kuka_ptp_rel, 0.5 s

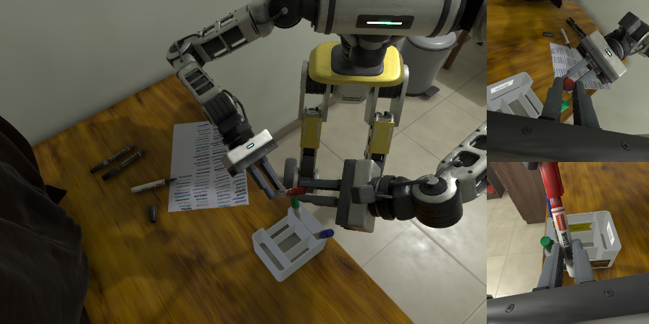R joints 19 64 -18 121 -98 45 -19, 476 -207 144, 61 62 -49, 75 -66 9, 14. L joints 101 3 -112 50 -5 61 115, 516 -145 224, -23 -86 -46, -95 10 29, 14. Torso joints 331. Camera 816 -174 766, -54 -15 -83, -15 99 -7

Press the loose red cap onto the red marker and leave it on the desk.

R: PTP_REL {A1 0.07, A2 -0.05, A3 -0.05, A4 -0.03, A5 -0.05, A6 0.05, A7 0.03}
R: GRIP(0.0)
L: PTP_REL {A1 -1.56, A2 0.48, A3 0.49, A4 -0.87, A5 0.30, A6 0.91, A7 -1.15}
L: GRIP(0.2)
